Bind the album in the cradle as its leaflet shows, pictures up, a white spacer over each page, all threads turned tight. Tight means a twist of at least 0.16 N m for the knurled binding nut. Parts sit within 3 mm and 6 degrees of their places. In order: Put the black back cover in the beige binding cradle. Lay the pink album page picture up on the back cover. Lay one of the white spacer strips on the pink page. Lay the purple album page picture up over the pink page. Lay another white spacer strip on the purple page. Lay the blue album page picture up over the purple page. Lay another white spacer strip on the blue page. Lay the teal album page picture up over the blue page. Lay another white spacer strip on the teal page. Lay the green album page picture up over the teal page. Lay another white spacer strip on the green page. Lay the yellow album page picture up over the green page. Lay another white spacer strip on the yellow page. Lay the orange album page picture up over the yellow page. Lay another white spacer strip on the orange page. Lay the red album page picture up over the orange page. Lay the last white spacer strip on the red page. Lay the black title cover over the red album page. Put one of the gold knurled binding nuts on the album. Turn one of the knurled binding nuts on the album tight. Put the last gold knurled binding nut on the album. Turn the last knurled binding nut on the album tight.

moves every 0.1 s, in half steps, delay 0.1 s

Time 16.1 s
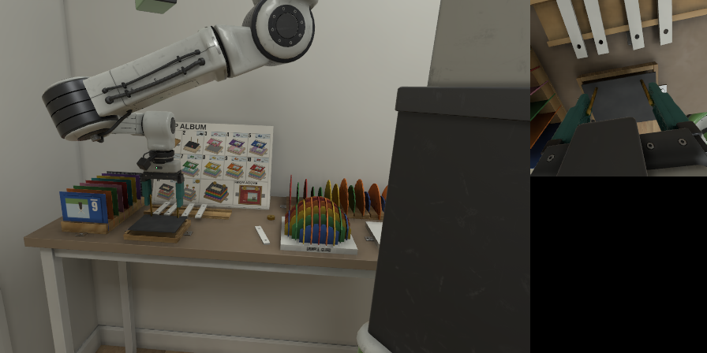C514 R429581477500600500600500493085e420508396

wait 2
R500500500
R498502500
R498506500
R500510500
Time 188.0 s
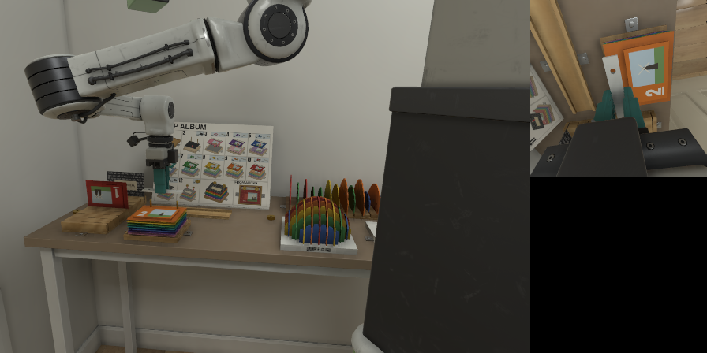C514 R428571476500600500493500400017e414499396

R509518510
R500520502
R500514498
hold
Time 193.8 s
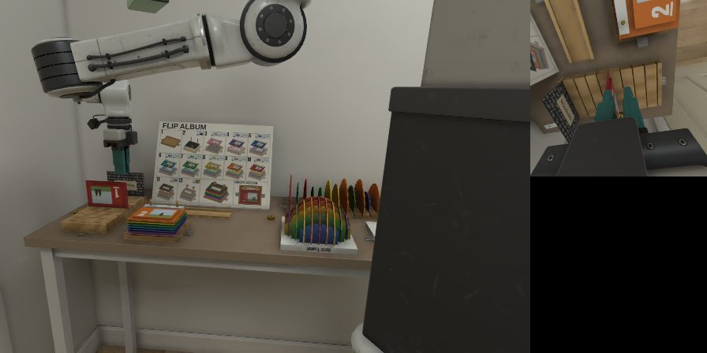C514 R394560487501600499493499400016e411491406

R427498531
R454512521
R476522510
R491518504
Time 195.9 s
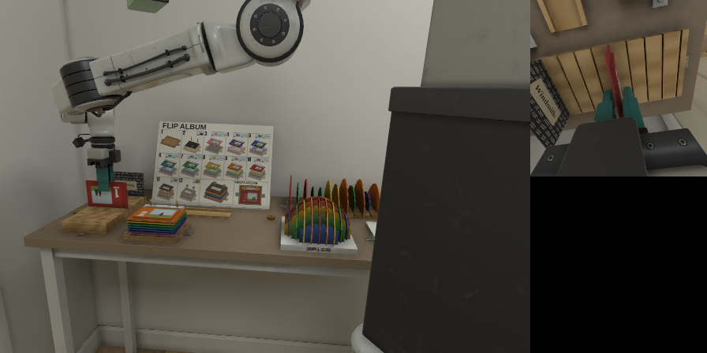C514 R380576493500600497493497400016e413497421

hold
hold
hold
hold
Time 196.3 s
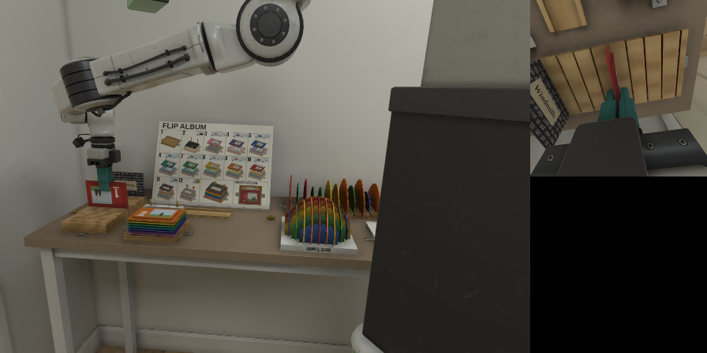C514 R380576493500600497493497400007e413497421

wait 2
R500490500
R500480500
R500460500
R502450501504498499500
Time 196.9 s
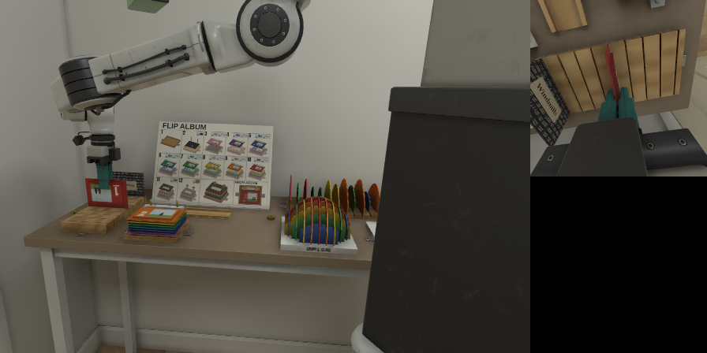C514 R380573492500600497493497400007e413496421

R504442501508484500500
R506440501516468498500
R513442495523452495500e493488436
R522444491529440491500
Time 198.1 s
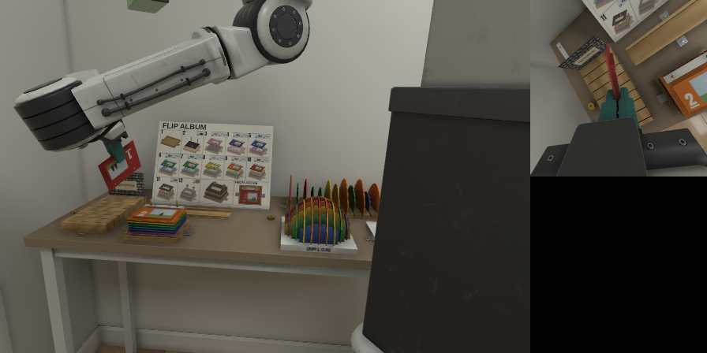C514 R395549485504586551588521457007e423509378

R548500468533442449500
R548504466532446445500e606590451
R548508466532448441500e612586462
R549512464531452437500e621584474
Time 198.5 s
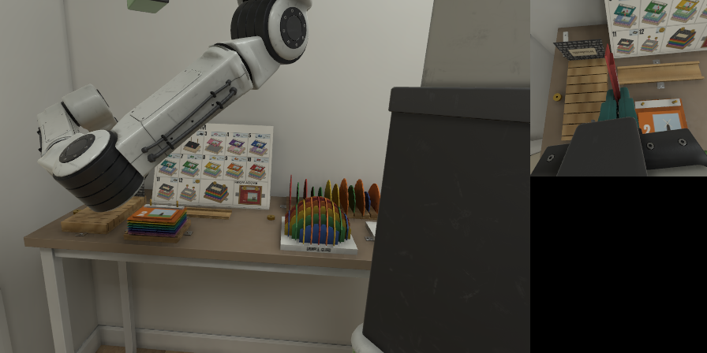C514 R406549477505567574599486506007e442528366

R549516464532456435500e628582487
R549518462532462433500e631572500
R547522462529466432500e627562509
R547528462528470428500e621548515
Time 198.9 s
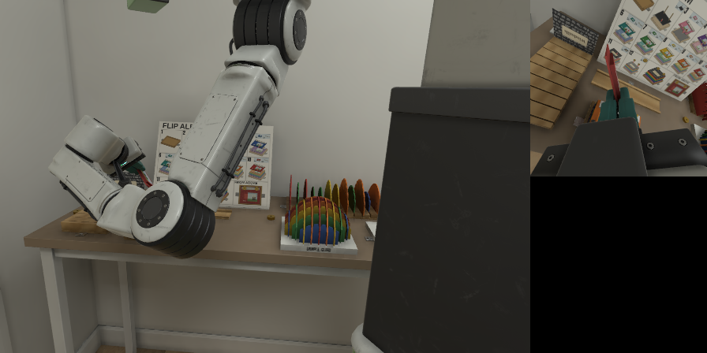C514 R416553469506545589576440525007e469544363

R545538463530476425500e608536516
R541548466530480425500
R534554471525486431500
R526556478519490442500e535498490
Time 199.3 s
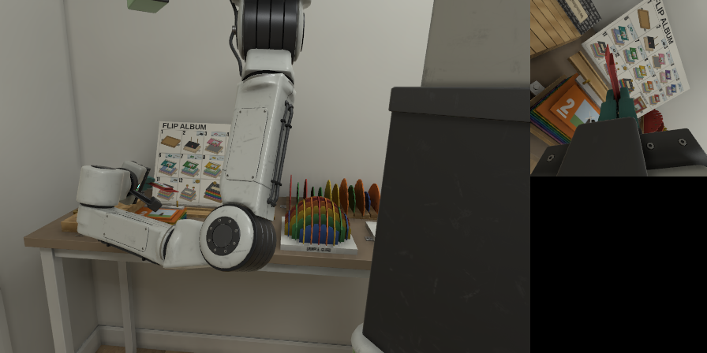C514 R425561462506521598530406518007e492553366

R515554486510494457500e510492483
R508546492503496470500
R503526497
R501510498499500496500
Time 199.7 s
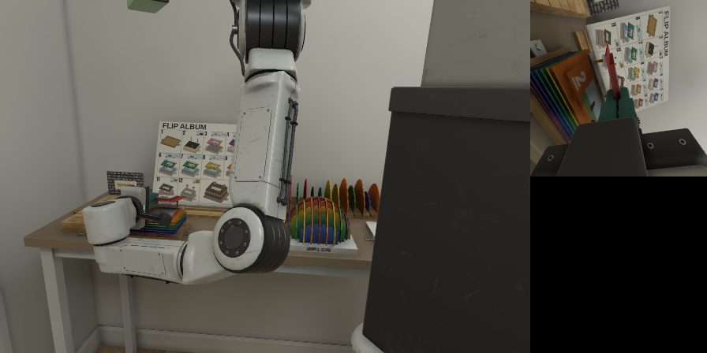C514 R428570460506512599503401512007e497553365

hold
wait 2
R500500502
R500504502
R500506502
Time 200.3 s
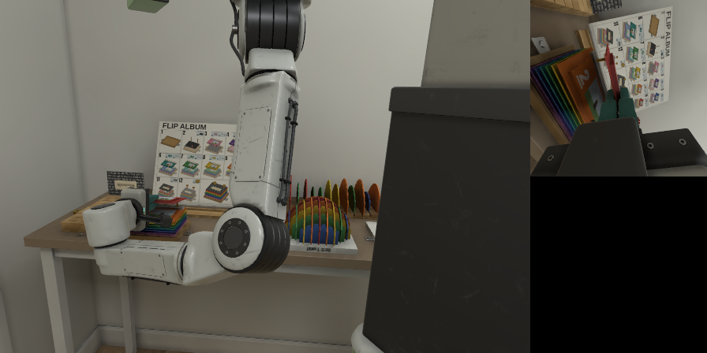C514 R428571460507512599501401512007e497553365

R500508500
R500510500
R500512500
R502512500
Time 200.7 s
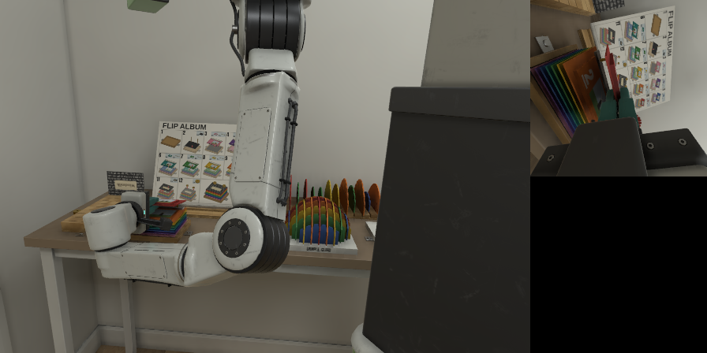C514 R428573460507512599501401512007e497553366

R502512500
R500512500
R500510500
R500510500
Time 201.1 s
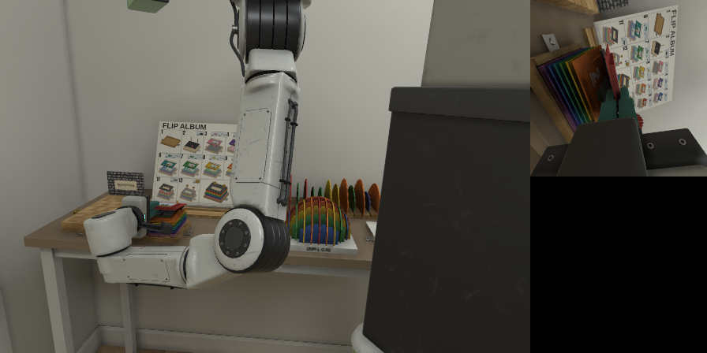C514 R428576460507512599501401512007e498554366

R500508500
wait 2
R500500500500500500510
R500500500500500500505
hold
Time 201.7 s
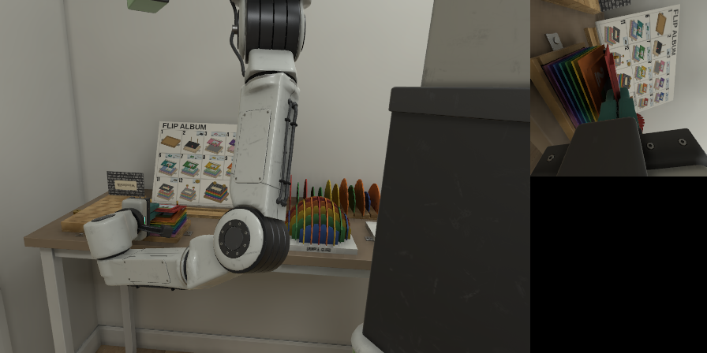C514 R428577460507512599501401512007e497554367

hold
hold
R499500496
R499500488
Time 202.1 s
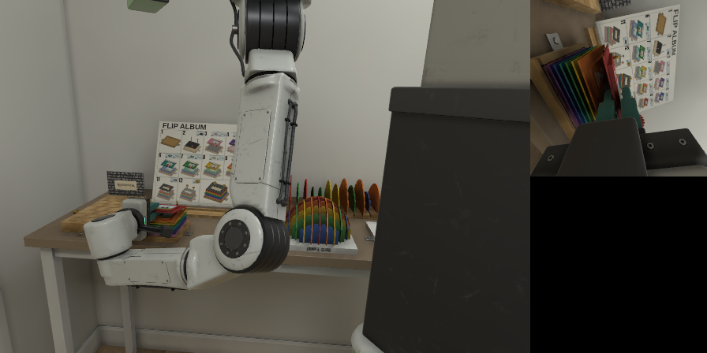C514 R428577460507512599501401512012e497554367

R498500476
R498498466
R497498462
R497498462
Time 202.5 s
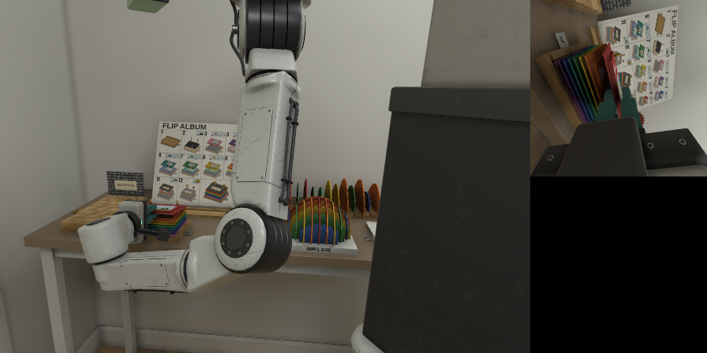C514 R428577455507512599501401512012e498553365

R498500474
hold
R500500498
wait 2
R498488500500502508514
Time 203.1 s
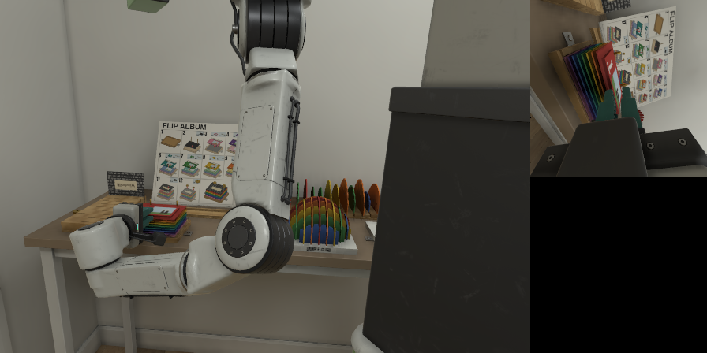C514 R427577450507512599501401512012e499552363

R493476506496504519500
R488472519486504530500
R483474533476506536500
R476480549465512543500
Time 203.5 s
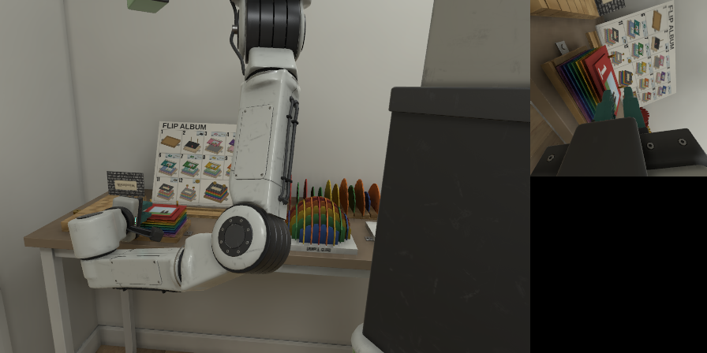C514 R426573452507517598514402516022e497551362

R472484558456516549500
R475490561454520550500
R476494557454524548500
R477498551453528546500
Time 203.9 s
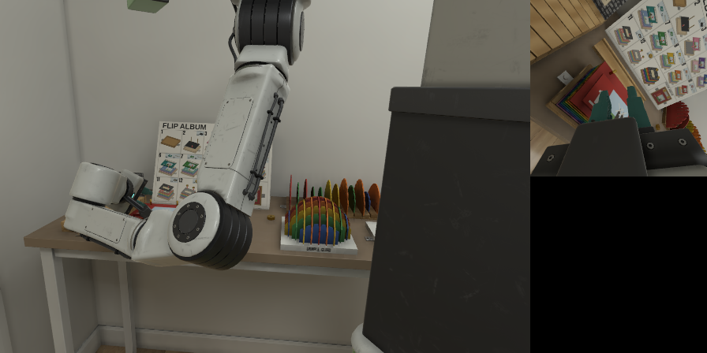C514 R421570463507547588547421539026e480545358

R477498544451532544500
R482500539450534540500
R483500535451536536500
R486502528452540532500e369412565
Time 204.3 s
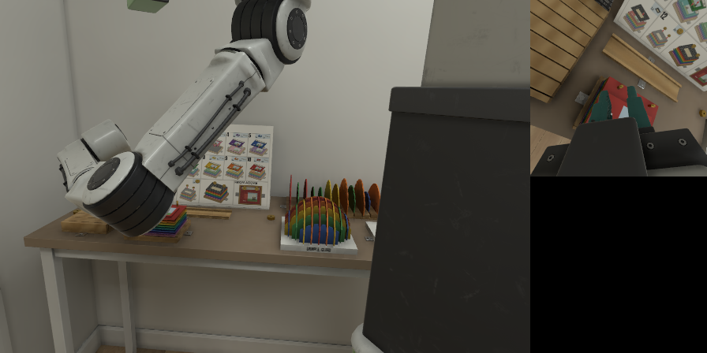C514 R416570472505576565577455546026e451532361

R485502522451542528500
R486502520450544522500
R488502519449544518500
R488500519454542515500
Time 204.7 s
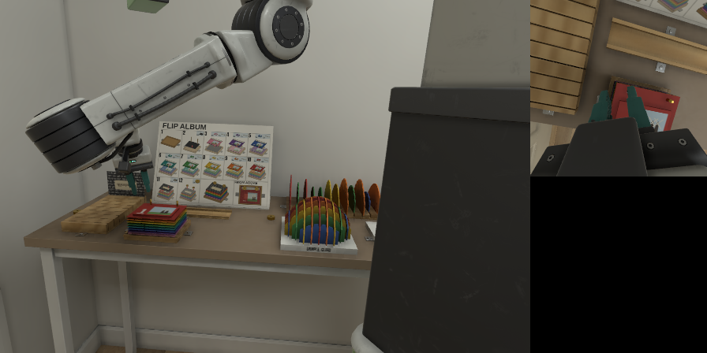C514 R413571478503595532595487530026e426514377

R488498519463536509500
R489498521472526504500
R489498523480518503500
R493498516
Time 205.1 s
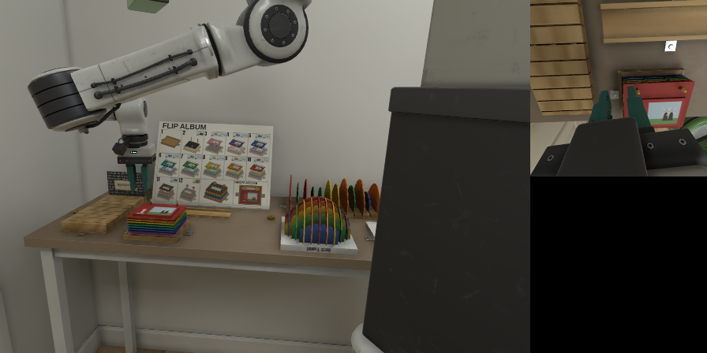C514 R410571482501600505600499506026e415503397

hold
hold
hold
hold
B503502500
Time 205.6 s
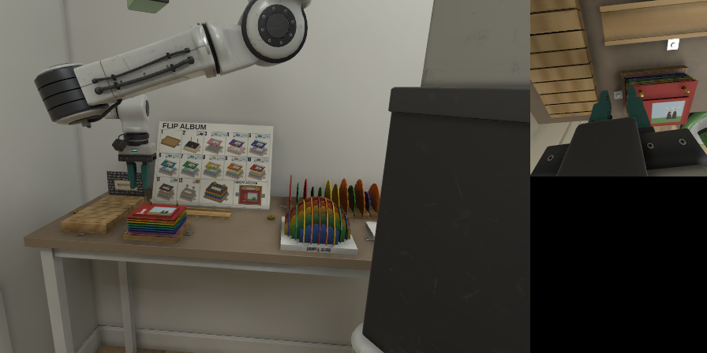C514 R410571484500600500600500502026e414502402

B509505500
R498500500 B515508500
B521511501
B526514501
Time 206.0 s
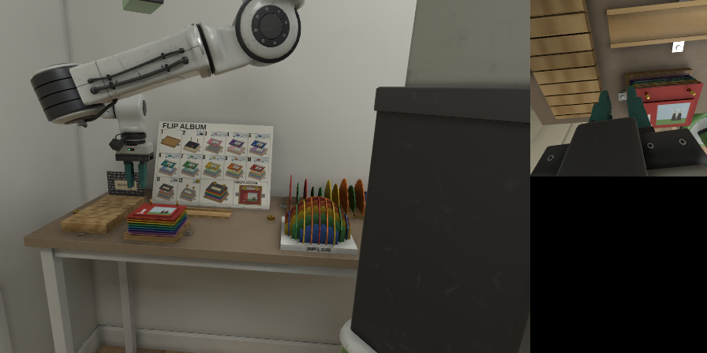C514 R407571486500600500600500502026e411502404

B530517501
B534518501
B536519500
B537520500
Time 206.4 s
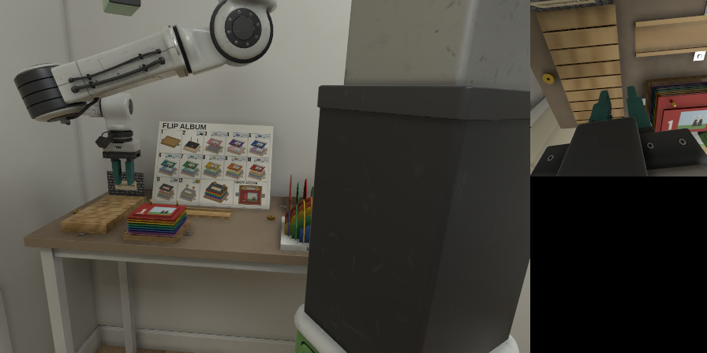C514 R393570493500600500600500503026e398502411

B537520501
B535519501
B533518501
B529516501
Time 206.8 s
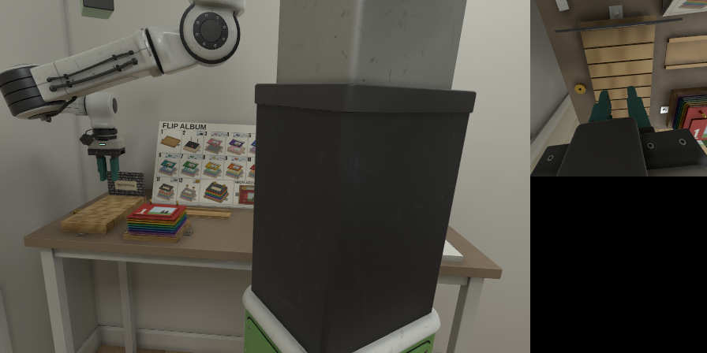C514 R377571503501600500600499503026e382502420

B524513500
B519510500
B513507500
B507504500
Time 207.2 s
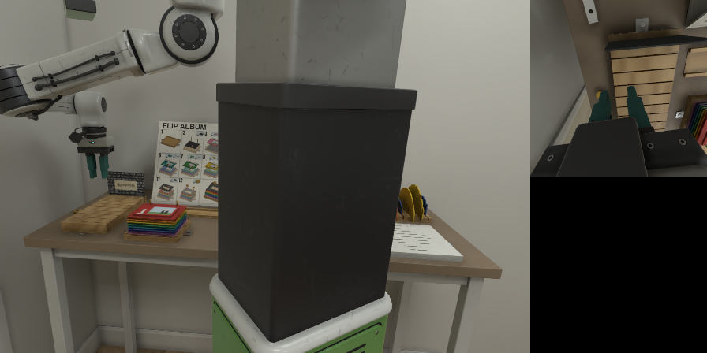C514 R366570509501600500600499503026e372502427

hold
hold
R493498514
R484500528
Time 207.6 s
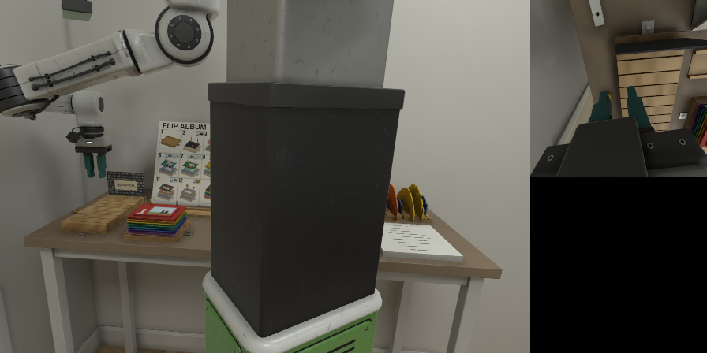C514 R365570510501600500600499503026e370502428

R461502536
R446506541
R456518569
R484530600500502502500e510504608
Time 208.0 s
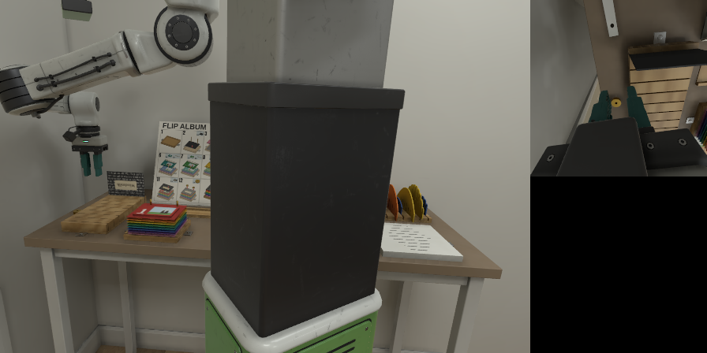C514 R357571516501600500600499503026e369502435

R509542613e521510618
R518548609e529514620
R523556591
R520554571
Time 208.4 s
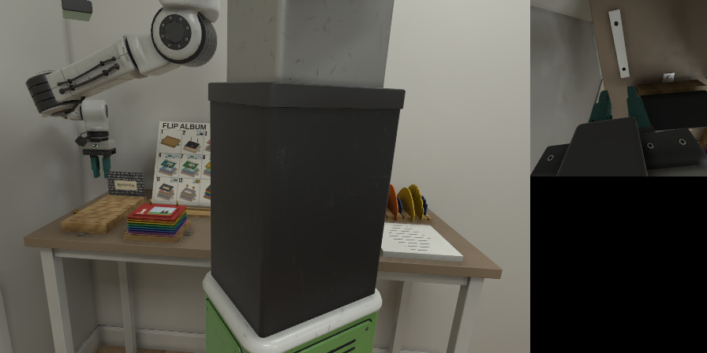C514 R357579538501600500600499502026e373503459

R514548542
R507540521
R502524508
hold
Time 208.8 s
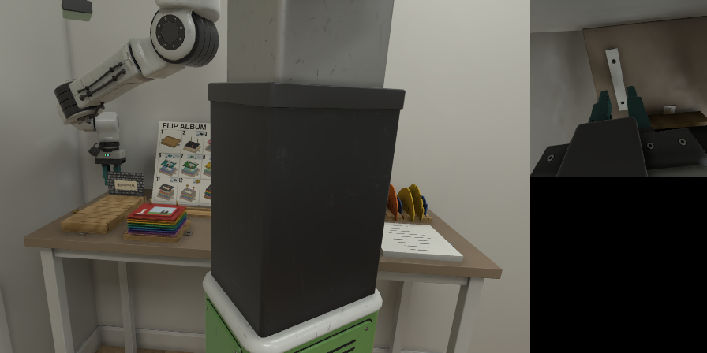C514 R359589548500600500600500502026e379508471

R500500500500500500500
hold
hold
R502518500
R500538500
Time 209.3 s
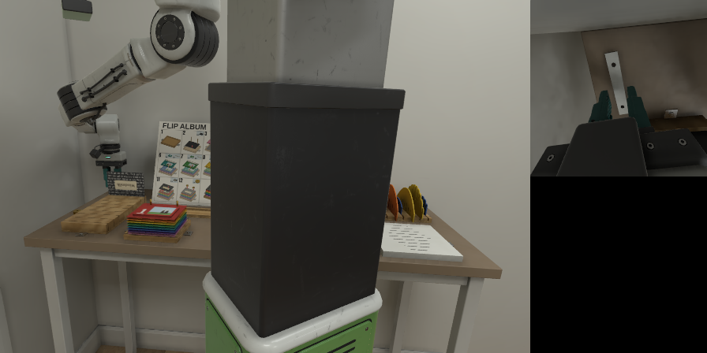C514 R359590548500600500600500502026e380508472

R500540500
R500524500
R500510498
hold
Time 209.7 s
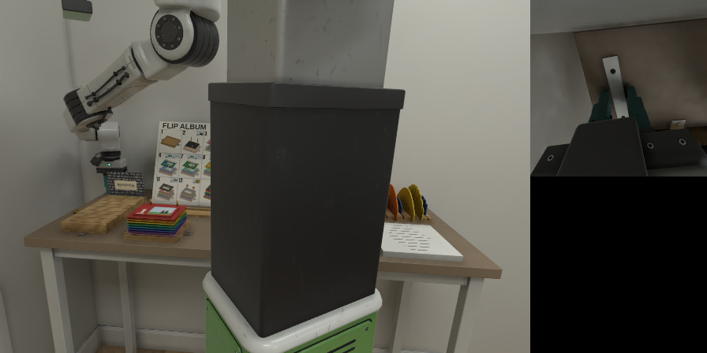C514 R360597548500600500600500502026e383511474

R500500500
R500500500500500500484
hold
R500498500
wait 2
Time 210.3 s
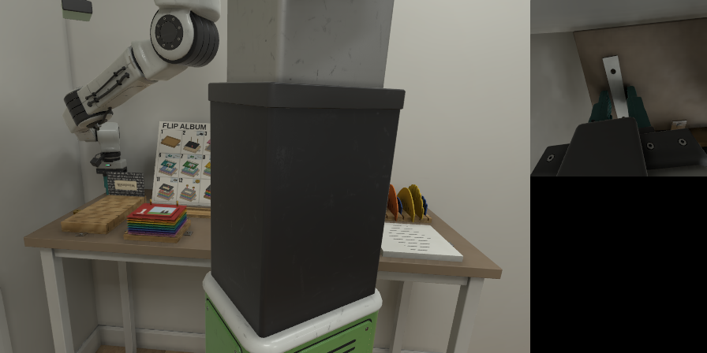C514 R359598548500600500600500502025e383512474

hold
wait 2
R502498500500500500493
hold
R500500500
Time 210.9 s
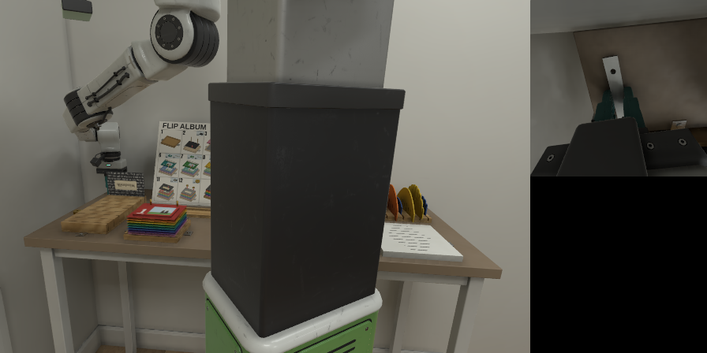C514 R360598548500600500600500502017e383512474

hold
hold
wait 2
R500492500
R500484500
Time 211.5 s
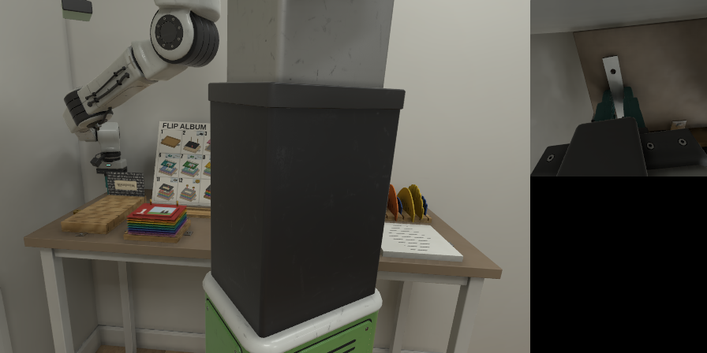C514 R359598548500600500600500502017e383512474

R500474500
R500466498
R500458498500504500500e483476487
R501452496500510500500
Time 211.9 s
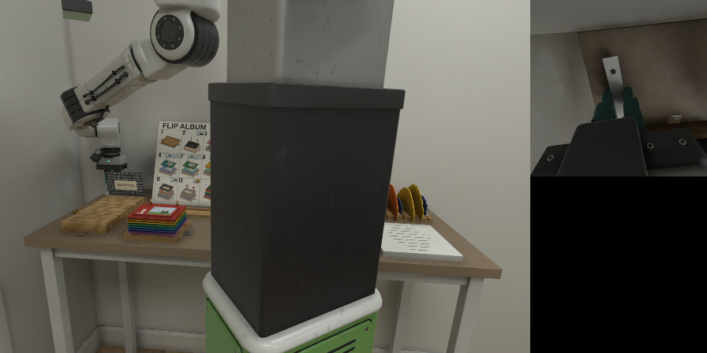C514 R359593548500600500600500502017e381510472

R504434489500520500500
R509418475500530500500
R515404456500548500500
R523406437500564500500e459452419
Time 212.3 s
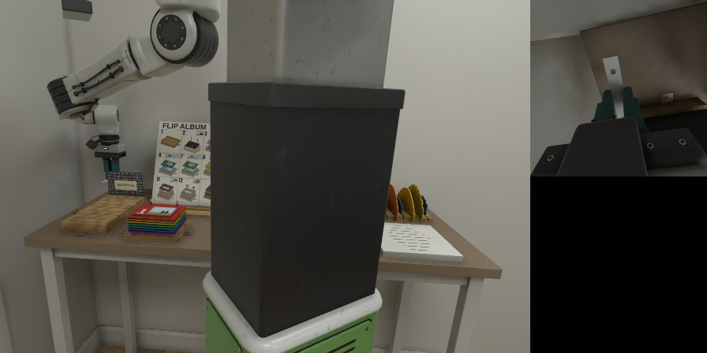C514 R360580546500600500599500489017e376503466

R531424421498576498500e464456414
R540448413498584498500e474470412
R544474414498586498500e483484416
R547494418498586498500e491492422
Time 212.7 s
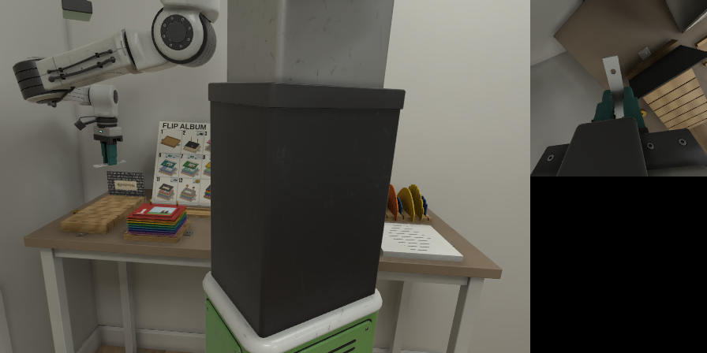C514 R366564531499600501581501441017e369495448

R550516423498586498500e497500431
R551530427500586498500e500502436
R551534435500576498500
R545530445500564500500
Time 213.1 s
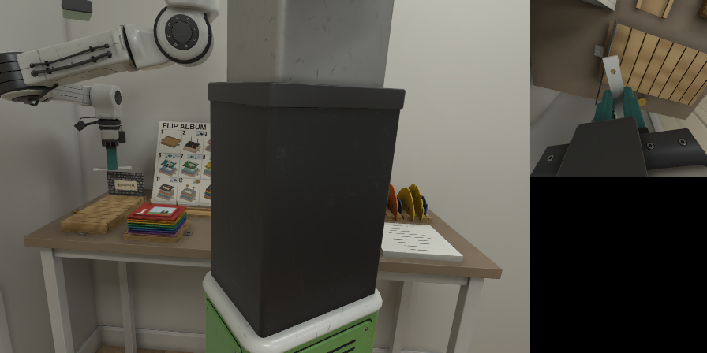C514 R375565517499600500539500408017e367494433

R535518455500546500500
R525508464500532498500
R514502478500516498500
hold
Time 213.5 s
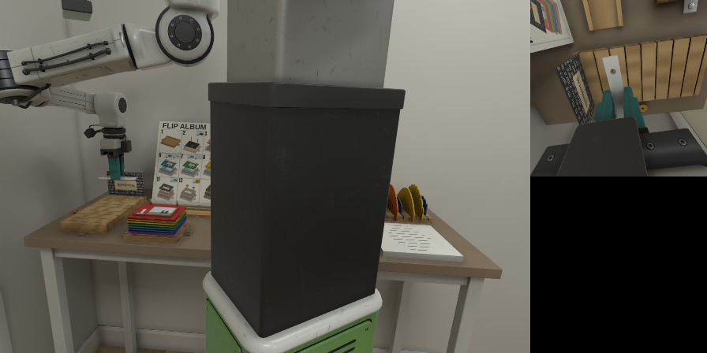C514 R384570505500600500496500400017e368495425

R502500500
hold
hold
B497499500
B489494500
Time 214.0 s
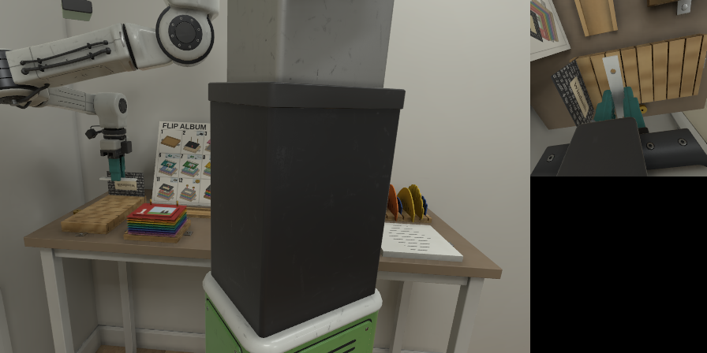C514 R385570504500600500494500400017e368495424

B477488500
B466482500
B458478500
B452475500
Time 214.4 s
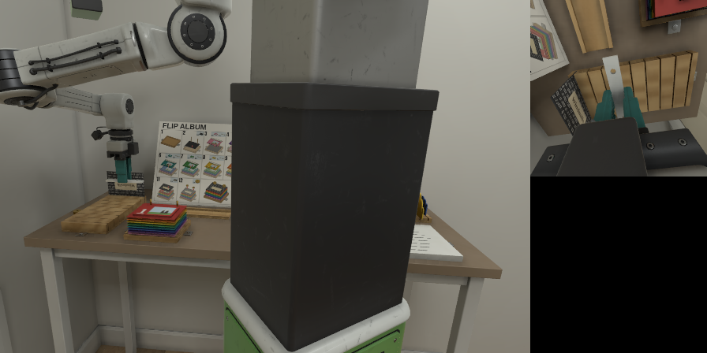C514 R392570500501600500494500400017e377495419

B448473500
B448473500
B452475500
B459478500
